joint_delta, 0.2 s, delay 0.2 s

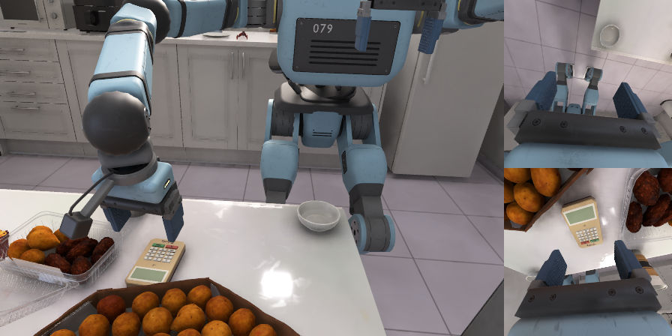R joints 88 30 -106 46 106 -87 -155, 770 -389 97, -20 4 -98, -19 -98 0, 79. L joints 102 13 -86 84 -79 98 -107, 589 -16 345, 0 0 -100, 0 -100 0, 94. Torso joints 229. Camera 1190 -218 411, -89 -3 -45, -5 100 3

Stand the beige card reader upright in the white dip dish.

R491500490515483550469500 L499501499501499499500500 T502
